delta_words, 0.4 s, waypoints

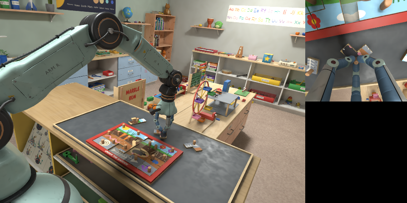R 93 474 807, 0 100 0, -22 0 98, 6, tips 0 -11 146, 10 5 146, -10 6 146. Base. Camera 511, 3 39 92, 100 -8 0

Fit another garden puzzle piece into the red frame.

R left 4 up 40 near 5 ccw 2 close 6t500510494i486492491m516492490
